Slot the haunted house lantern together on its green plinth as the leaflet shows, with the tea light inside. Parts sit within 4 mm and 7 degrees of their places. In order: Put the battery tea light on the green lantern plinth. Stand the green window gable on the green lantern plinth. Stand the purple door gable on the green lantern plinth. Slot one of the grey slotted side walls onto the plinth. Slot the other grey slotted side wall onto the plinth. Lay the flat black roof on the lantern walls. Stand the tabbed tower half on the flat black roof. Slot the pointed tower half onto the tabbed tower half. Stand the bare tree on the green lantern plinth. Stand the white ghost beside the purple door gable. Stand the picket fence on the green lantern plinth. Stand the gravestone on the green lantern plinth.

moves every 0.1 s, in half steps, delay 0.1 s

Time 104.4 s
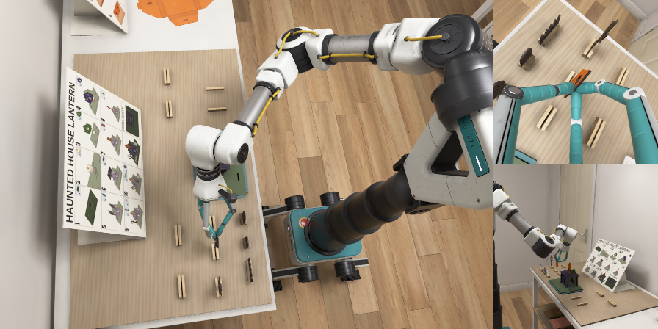C569 R511765299514581443404497472000t500493699i505503698m496503699e561708410

R485438588519426506500
R486444585516424501500m512487494
R485446581513422498500
R485448581508422494500
R485448581506422491500e447424472
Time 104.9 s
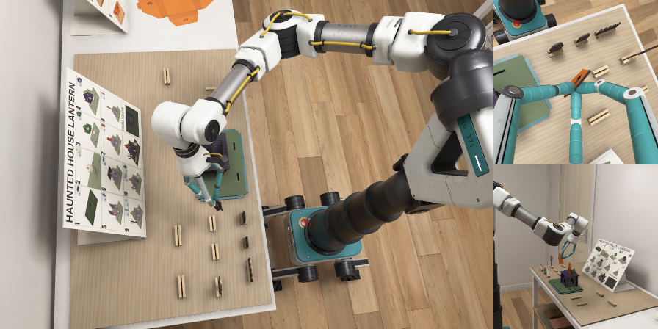C569 R508752320535588467433499426000t500492699i505503698m496503699e549693409

R484450583503424488500e443402477
R484450586501424484500i491490495m511487493e447390479
R483450592497428482500e453396477
R484450593495434479500e461402474
R486454589495446479500e472414479
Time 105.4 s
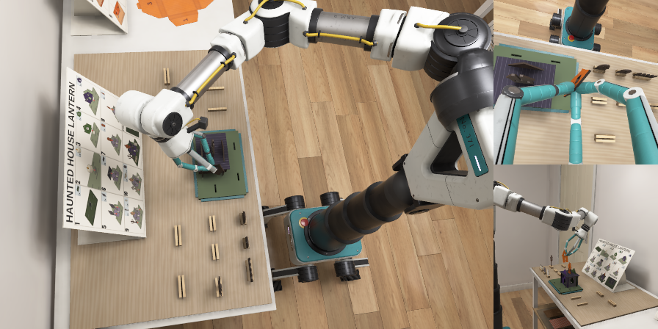C569 R506742340554584493483503402000t500492699i505503698m496503699e538674404

R490464577495460484500i492490495m511487493e477430482
R494480559497474490500e488456491
R497496540498484494500e495478494
R498502521e498492494
R500502507t500515494i493490496m510486494e498498494
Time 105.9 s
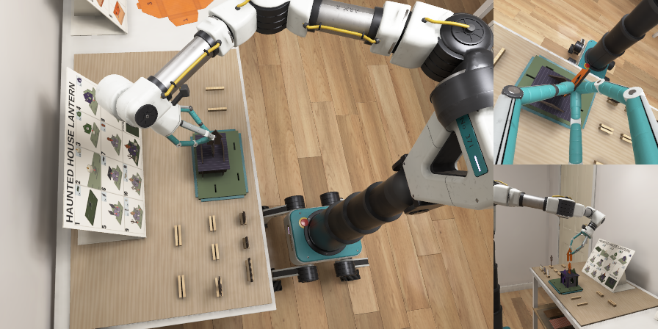C569 R504736357563577507511500401000t500492699i505503698m496502699e534660402

R503500500e495498494
Re496500495
hold
hold
R504500495503496498500
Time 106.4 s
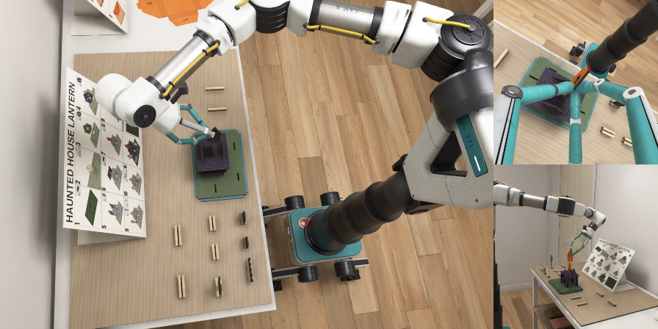C569 R503736358564577508513500401000t500492699i505502698m496502699e533660401

R504502492505492496500e491498472
R504506492i494490496e491494472
R502506493502494499500e492490479
R502508499e496494488
R503510498e498498491
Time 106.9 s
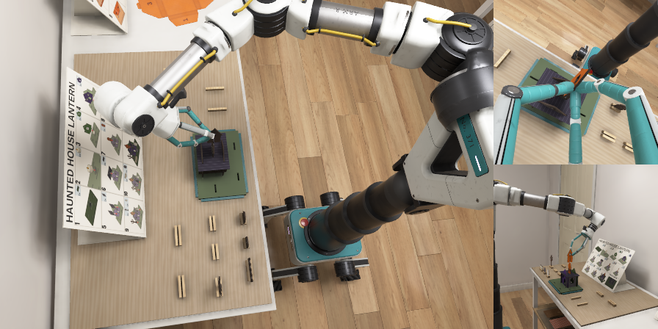C569 R504737358565575512517501401000t500491699i505502698m496502699e532659398

R503512498e498500491
R503512498e498500491
R503512498t499516494i495490497m509487494e498498491
R503512500e494500489
R503512500e494502489
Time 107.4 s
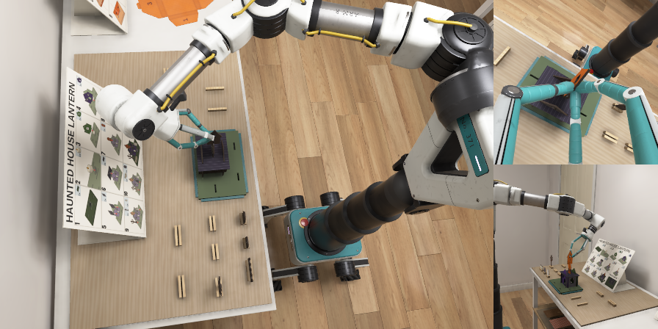C569 R504740358565575512517501401000t500492699i505502698m496502699e532658396

R503512500
R503510498
R503512498
R503512498
R503512498
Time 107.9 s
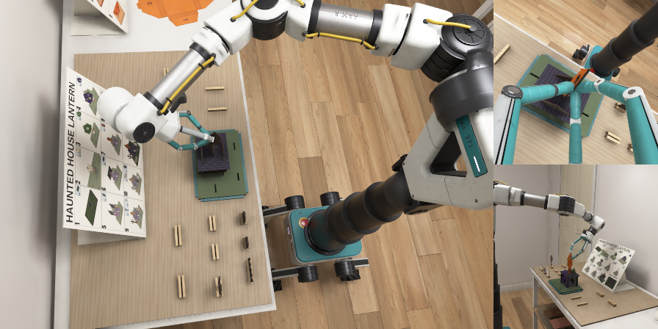C569 R504744358565575512517501401000t500492699i505502698m496502699e531658395

R503512498
R503512498
R503512498
R503512498
R502512499
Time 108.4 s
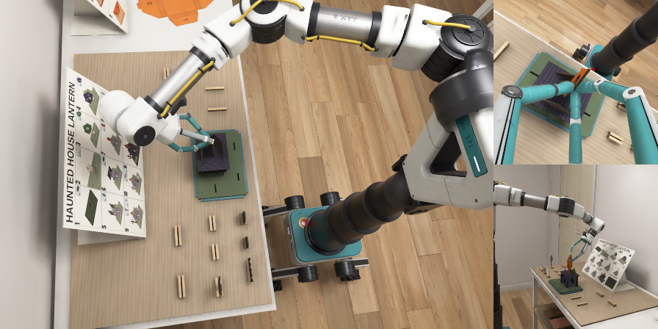C569 R504747358565575512517501401000t500492699i505502698m496502699e531660394

R503512500
R503512500
R503512498
R503512498
R503512498
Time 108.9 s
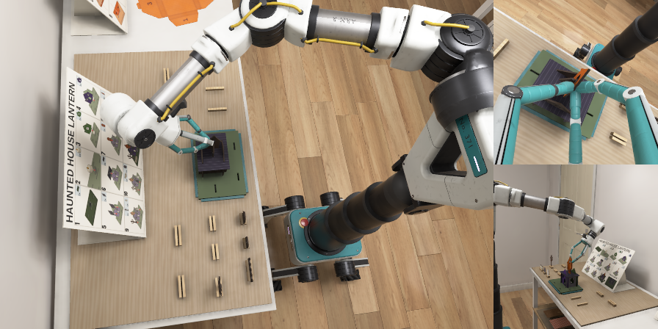C569 R503750358565575512517501401000t500492699i505502698m496502699e531662394

R503512498
R503512498
R503512498
R503512498
R503512498
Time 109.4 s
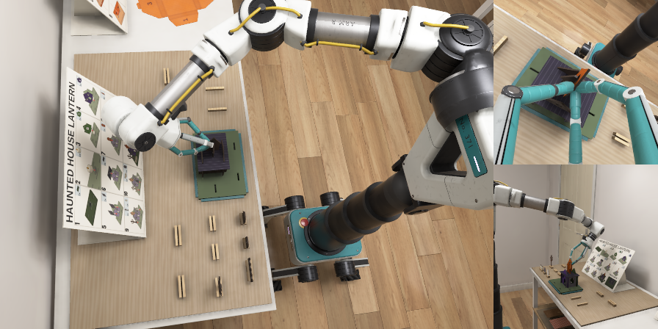C569 R504753358565575512517501401000t500492699i505502698m496502699e531664392

R502512499
R503512500
R504510499
R504506499
hold
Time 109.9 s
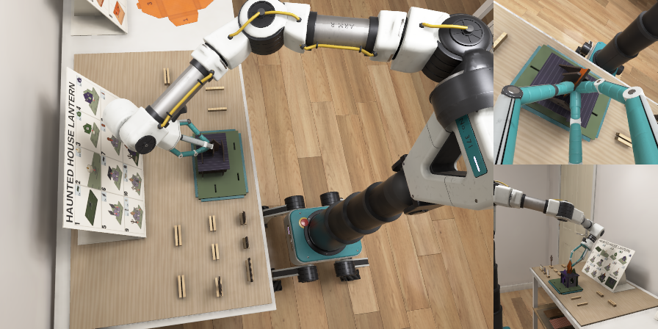C569 R504756358565575512517501401000t500491699i505502698m496502699e531666391

hold
R503498498
hold
Rt499513496i497492498m507491496
R502498499t500504499i499497500m502497499
R500498497t500499500i501500500m499500500
R498498497t500499500i501501500m499501500
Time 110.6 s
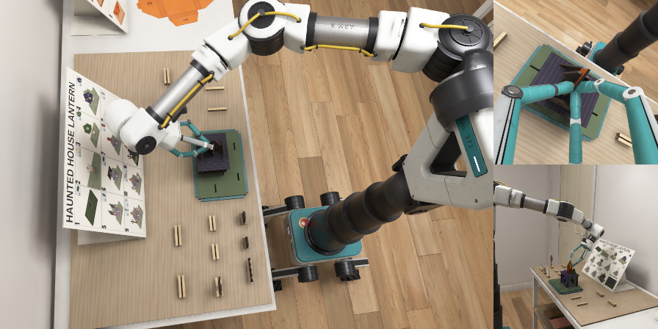C569 R503756358565575512517501401001t500491700i506502699m496502699e531666391

R496496495t500499500i502501500m498501500
R492492496t500498500i502501500m498501500
R489486496t500497500i503501500m497501500
R486480495
R485478493t500500499i502502500m496502500
